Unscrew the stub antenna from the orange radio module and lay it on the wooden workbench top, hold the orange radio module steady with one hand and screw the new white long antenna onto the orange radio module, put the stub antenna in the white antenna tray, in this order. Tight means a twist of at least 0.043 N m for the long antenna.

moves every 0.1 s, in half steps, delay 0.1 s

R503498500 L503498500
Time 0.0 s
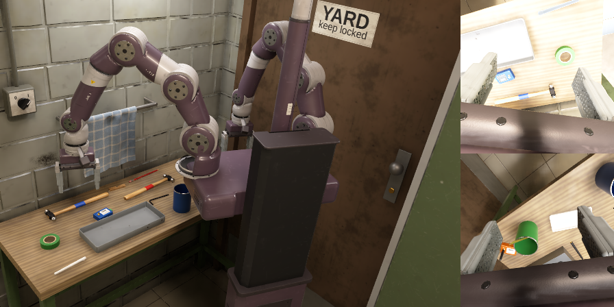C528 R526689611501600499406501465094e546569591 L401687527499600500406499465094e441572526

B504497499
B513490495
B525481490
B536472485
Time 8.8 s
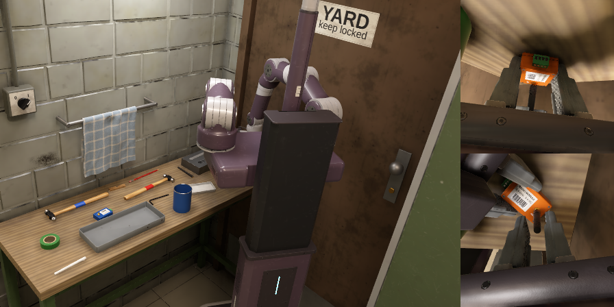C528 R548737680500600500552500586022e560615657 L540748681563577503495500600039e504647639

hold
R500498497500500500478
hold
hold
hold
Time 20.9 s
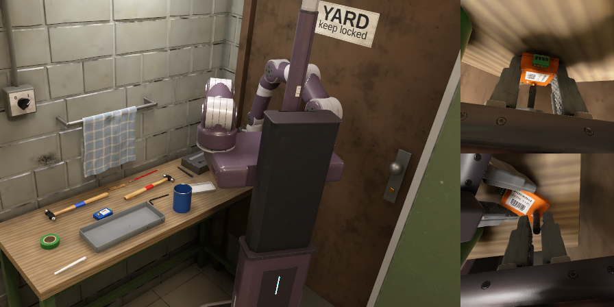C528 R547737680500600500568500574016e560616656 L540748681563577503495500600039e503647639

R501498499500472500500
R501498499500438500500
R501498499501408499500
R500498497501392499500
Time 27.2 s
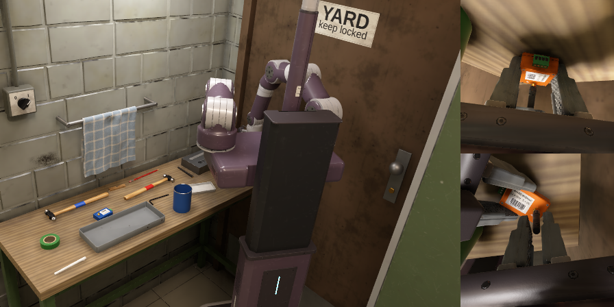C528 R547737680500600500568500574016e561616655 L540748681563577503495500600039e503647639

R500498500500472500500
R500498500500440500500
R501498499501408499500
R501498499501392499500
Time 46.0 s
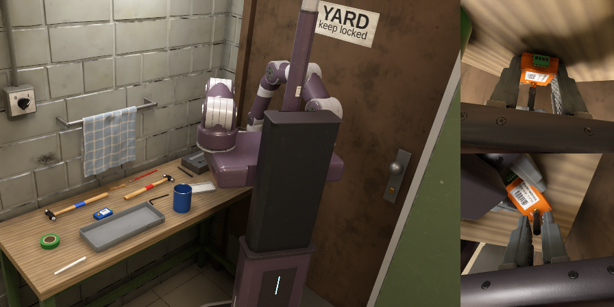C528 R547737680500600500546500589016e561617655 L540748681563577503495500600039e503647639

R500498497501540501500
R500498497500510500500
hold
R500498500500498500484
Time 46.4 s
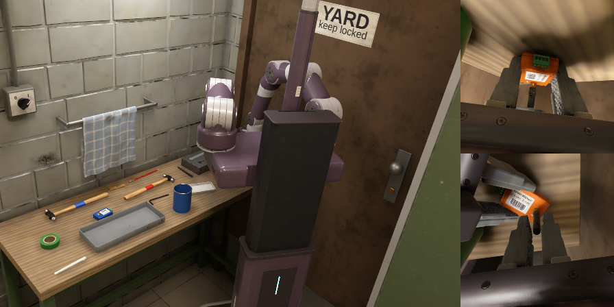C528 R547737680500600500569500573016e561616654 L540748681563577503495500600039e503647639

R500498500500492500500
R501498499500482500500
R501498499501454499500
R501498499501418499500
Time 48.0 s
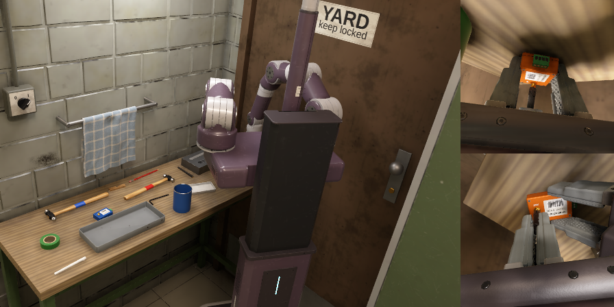C528 R547737680500600500402500482007e561616655 L540748681563577503495500600039e503647639

R503498497501388499500
R503498497501388499500
R503498497503388497500
R501500499503388497500
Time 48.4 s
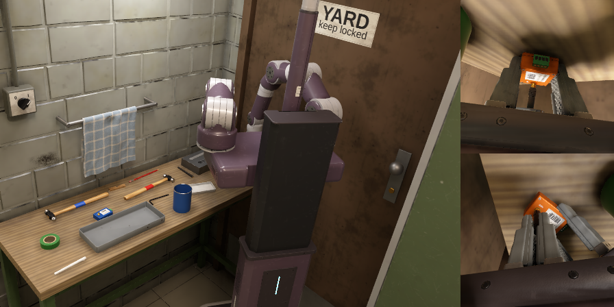C528 R547737680499600500446500416007e561616655 L540748681563577503495500600039e503647639

R501500499501388496500
R501498499500388497500
R501496499501414499500
R503494500501460499500
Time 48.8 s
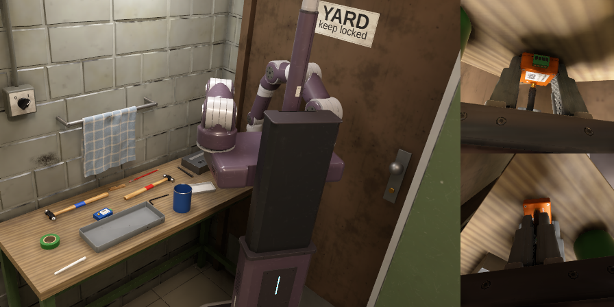C528 R547737680500600500523500403007e561616655 L540748681563577503495500600039e503647639

R501492499
hold
R501498499
R501500499500500500500
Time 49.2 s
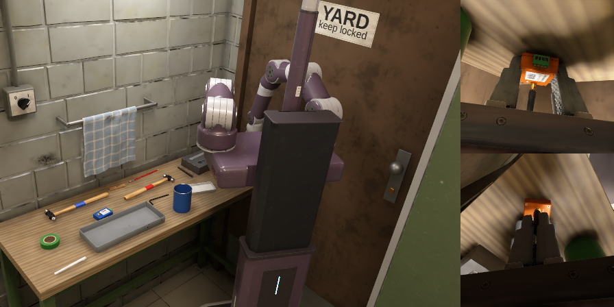C528 R547736680500600500532500405007e561615654 L540748681563577503495500600039e503647639

hold
R499498499500500500508 L500498497500500500514
L500498497501500501513
hold
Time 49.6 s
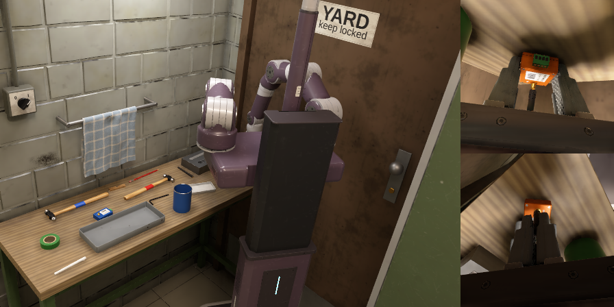C528 R547736680500600500532500405008e561616654 L540748681563577503495500600053e503647639

R501498499 L501498499500500500500
hold
L497494500
L491486497
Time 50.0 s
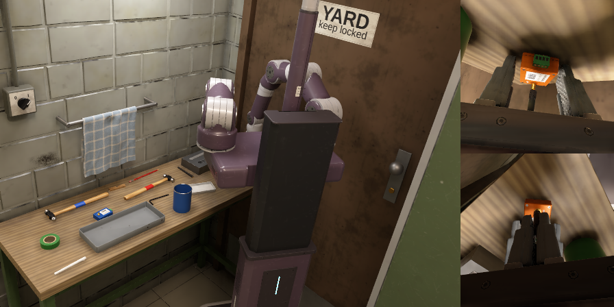C528 R547736680500600500532500405008e561616654 L540748681563577503495500600052e503647639

L480470495499500501500
L469452496499498501500
R500496497 L459440494499498501500
R500494497 L453434495499498501500
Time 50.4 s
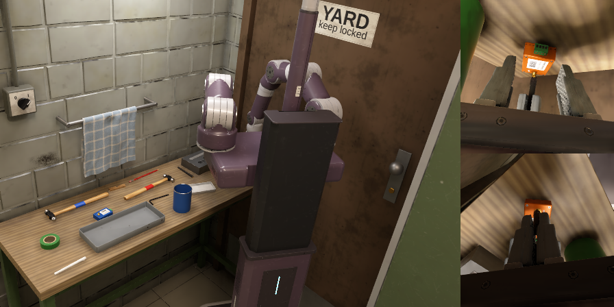C528 R547736680500600500532500405008e561616654 L535741681563578504494500600052e501640640

R499484499503498500500 L452430493497500503500
R496468496503496500500 L452432491497500503500
R484444494506488497500 L448438479496498504500
R471420490508478494500 L443450458495496506500
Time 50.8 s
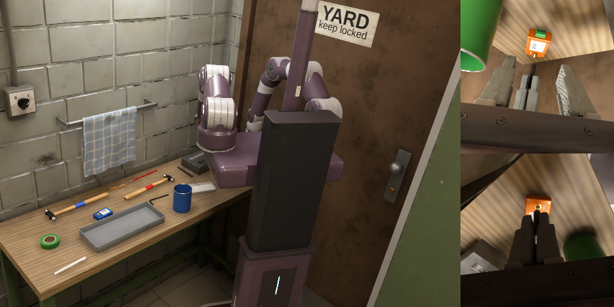C528 R547732679500600502534501406008e561612653 L524727679561579504492501600052e495626639

R451410485511472491500 L434464433493494507500
R433412478512466490500 L427478411493492507500
R417436475514462488500 L427486399492490509500
R401466471514462485500 L425490395490490510500
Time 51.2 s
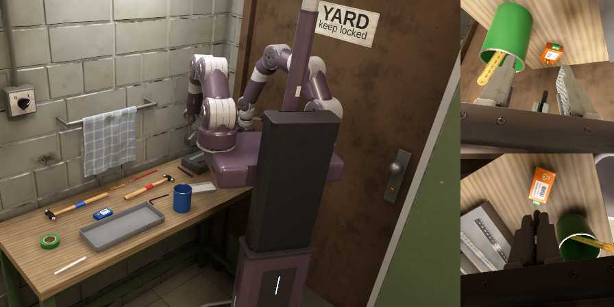C528 R535714676505599512554507416008e556598644 L510721665556582504486504599052e487613633

R400506470514462485500 L424492394489490512500
R406542472514462485500 L424492394489490512500
R417574475512462484500 L425492392490490510500
R433592478512462484500 L427494394492490512500
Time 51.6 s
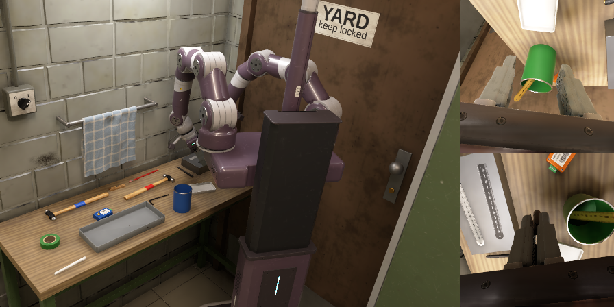C528 R515718671513596523576506435008e542603634 L493719643550587504477508597052e476604623

R448598482512466487500 L428496395492490512500e444476448
R461594486511472488500 L428500395491490513500e439480449
R475578488507480493500 L427502394491490513500e440486441
R485560489506488497500 L425502392492490512500
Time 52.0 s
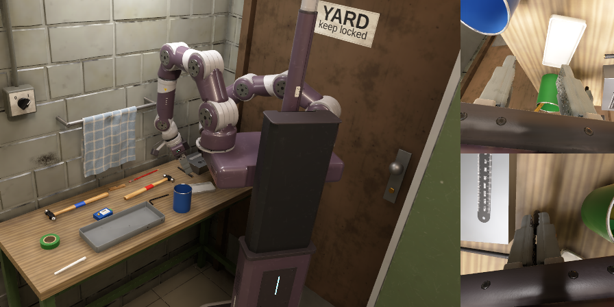C528 R504738668517593533589500454008e531626629 L477719621543590504469511594052e464599611

R491542486 L428502395492490512500
R492532482 L427502394491490513500
R495528482499500501508 L425502395491488513500
R498532487 L425504398492488512500
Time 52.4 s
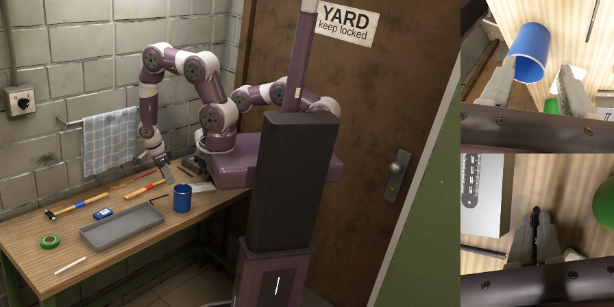C528 R501745664517592536590500457009e528636625 L461719599535594504460512591052e452597594

R501526496 L424508397492488512500
L424508397492488512500
L425506395493488513500
L425506392493488513500
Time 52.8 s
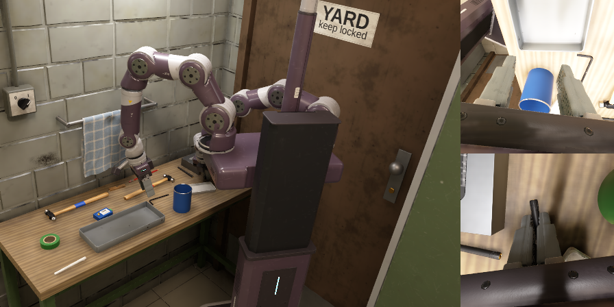C528 R500749663517592535590500457008e528641625 L444721578528596503451511586052e443597576

R504498498 L425506392492488512500
L422508395492488512500
L422510395493488513500
L425510395495488512500
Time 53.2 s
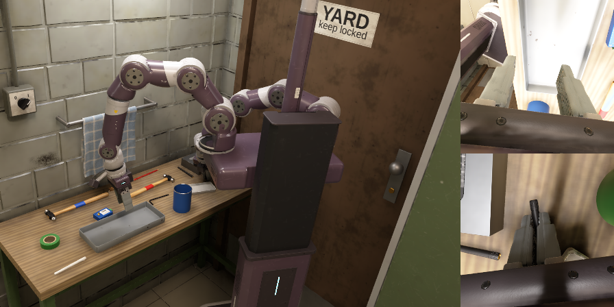C528 R501749663517592535590500457008e528641625 L428722556520598502442510581052e439600559

L424512394495488512500
L425516395496488513500
L422518395496488513500
L424518397496488513500
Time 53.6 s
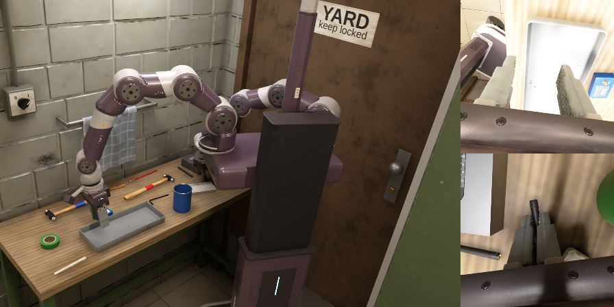C528 R501749663517592535590500457008e528640625 L411725534512599502435506575052e437606545

L424518397496486513500
L424518397496486513500
L433516405496488513500
L445514421496490510500
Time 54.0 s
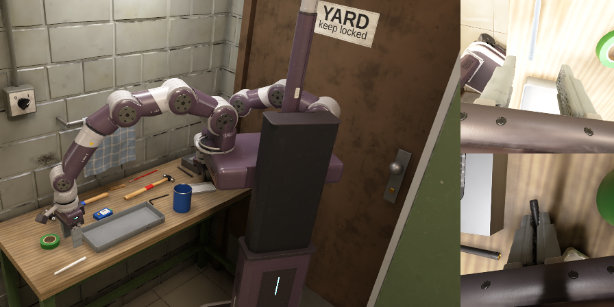C528 R501749663517592535590500457008e528640625 L395729513504600502428502569052e436619533

L464508448496494507500
L484502477
hold
hold
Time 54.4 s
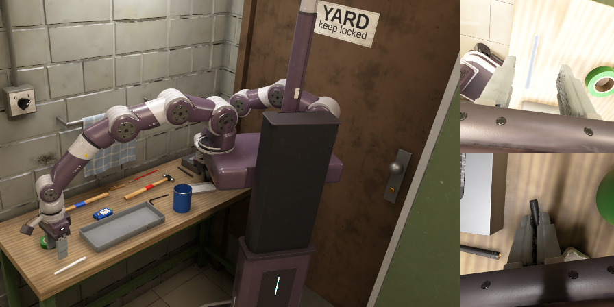C528 R501749663517592535590500457008e528640625 L389731503501600500425500566052e435629529

hold
hold
R501498499500500500515 L513512512501500501470
R503494500500500500514 L528528526
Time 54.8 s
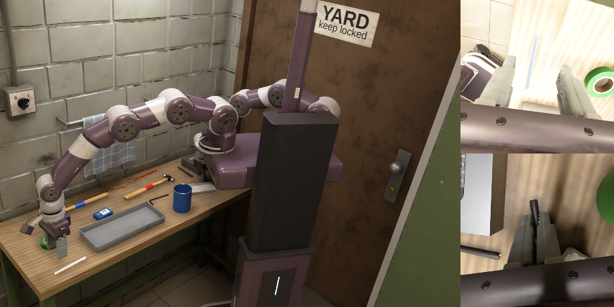C528 R501749663517592535590500457011e528640625 L389731504500600500425500566049e435628529

R503484503 L540540537
R503474503496500502500 L543544539
R505466507486500506500 L539546534
R508458512476498511500 L531544526
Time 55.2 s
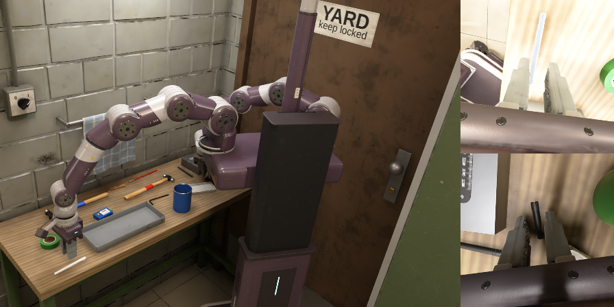C528 R501745664516593533590500457022e528637625 L396740511500600501425500566022e436628530

R511454518468500514500 L518538516
R512456522462500517500 L509532508
R511462521465500517500 L503526503
R508468518472500515500 L503520500
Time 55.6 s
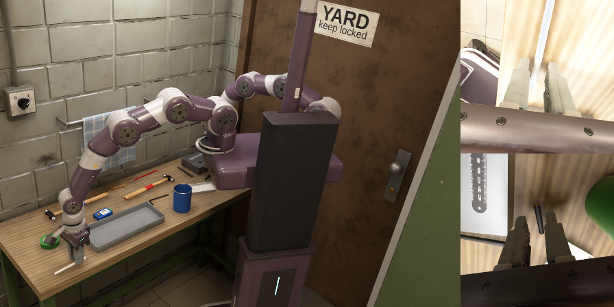C528 R503737667505599511590500457022e533626635 L399749514500600501425500566022e436634532

R505482510482500508500 L501510499
R503492503
hold
hold
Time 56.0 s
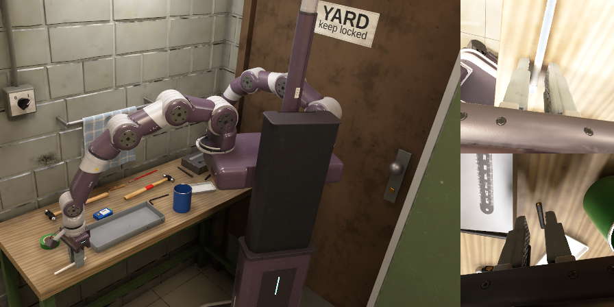C528 R503733669500600500591500457022e537623641 L399751514500600501425500566022e436637532

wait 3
R504500501
hold
R503498500
hold
hold
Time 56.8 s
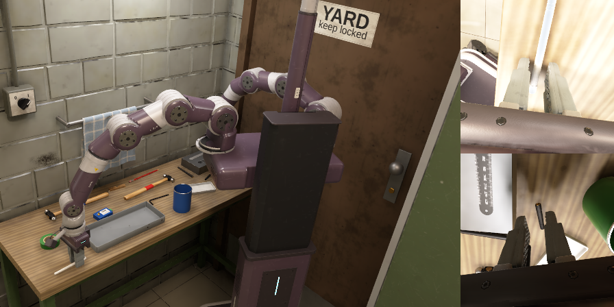C528 R504734669500600500590500457022e537623641 L399751514500600500425500566022e436637532

L503500500500500500478
hold
hold
hold
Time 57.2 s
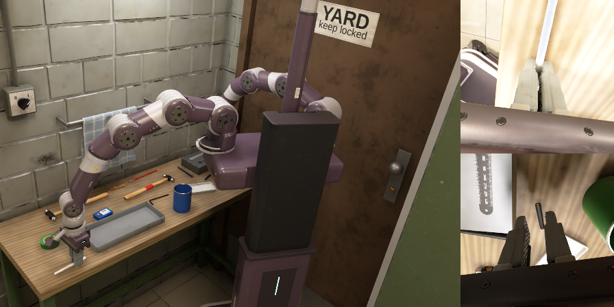C528 R504734669500600500590500457022e537623641 L399751514500600500425500566008e436637532

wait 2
R504490496499512504510 L503478503500496500500
R505480491496528510500 L507456507500490497500
R508472488495540512500 L522438523500480494500
R509468487493544513500 L540434542500468489500
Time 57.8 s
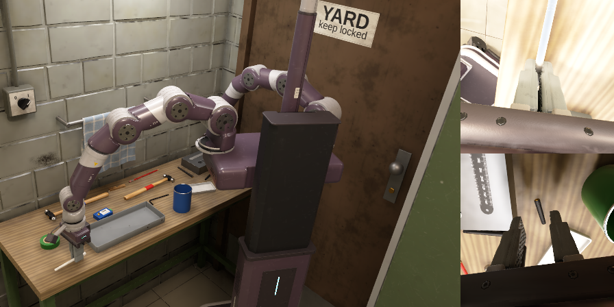C528 R504731668496600499584503446032e538620641 L400745515501600500422501562008e436632532

R509466487491548513500 L556434563499456483500
R507464487489550515500 L570436581499448480500
R507464487488548513500 L576440589499446480500
R508464486486546512500 L576442589499446480500
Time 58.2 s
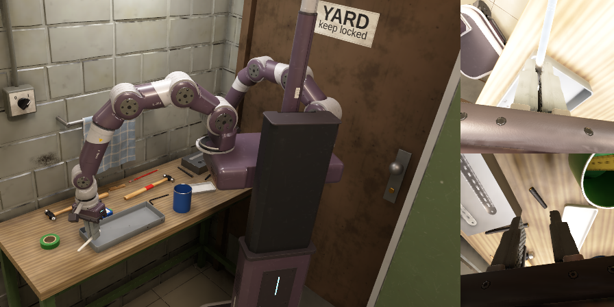C528 R505724665485599496559506420032e542611641 L412732529511599501406510534008e436615539

R509464484485548513500 L577444590498444479500
R509466484483548512500 L580448590495444479500
R511466483481548512500 L583454593493444478500
R512468481479546511500 L581462595492446479500
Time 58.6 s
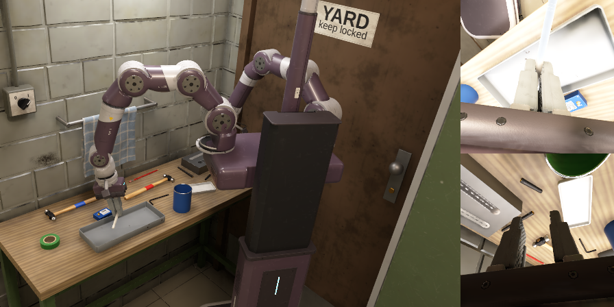C528 R507717662474596492527499404032e547604640 L428721548523597504403523494008e439602550

R512468481479544511500 L581466595491446478500
R511468480479544511500 L583466596489446476500
R512468478478546509500 L582468597488446478500
R513468480476546511500 L582470597486446476500
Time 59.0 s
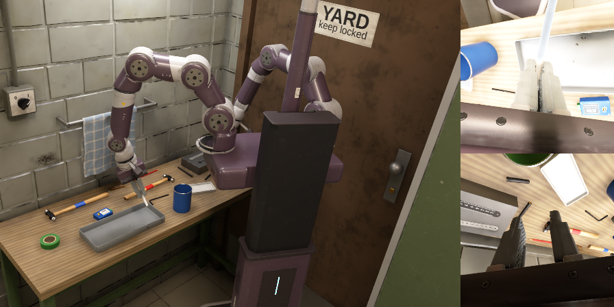C528 R508710658464592489494486401032e553598639 L444714569535594507417534456008e443594563

R513468480475544509500 L584474597484448477500
R513468480475542509500 L584476597482450475500
R515468478472542510500 L584478597482450475500
R513470477471542508500 L582480597482448475500
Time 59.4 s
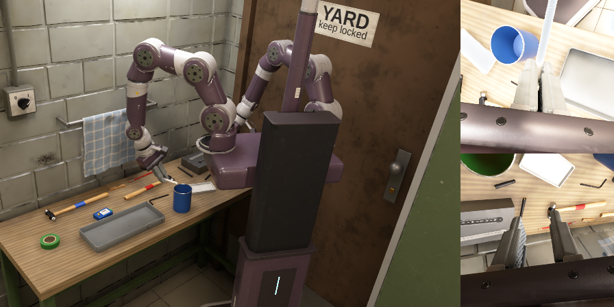C528 R511703654453587486464467413032e558593637 L462709589546588509445537425008e447591579

R513470477471542508500e517480499 L582484597479450475500
R515470475469540510500e518482501 L582490597476450475500
R515474475468538508500e518484501 L582500597476452475500
R517476472466540507500e520488499 L583508599475452474500e519518545
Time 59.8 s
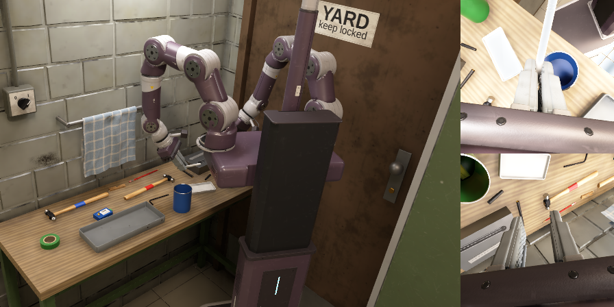C528 R513697649443581484443447437032e563588636 L478707610556582513481527406008e452591596

R519478471466538507500 L582510597474454476500
R519480471466536507500e513496498 L581510595472456474500e540536581
R516484474469530507500 L570508584477462478500
R513488480476524505500 L553508566482468481500
